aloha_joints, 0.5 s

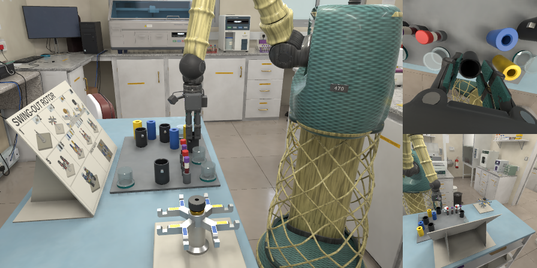R joints 153 19 -22 131 -19 -18 51, 496 -446 88, -1 0 -100, -87 -48 0, 41. Torso joints 679. Camera 1387 5 475, -84 -40 -37, -43 90 1
[2.673, 0.334, -0.380, 2.285, -0.339, -0.319, 0.898, 0.37, 0.679]

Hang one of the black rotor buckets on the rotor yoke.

[2.817, 0.300, -0.337, 2.232, -0.320, -0.525, 0.899, 0.28, 0.680]
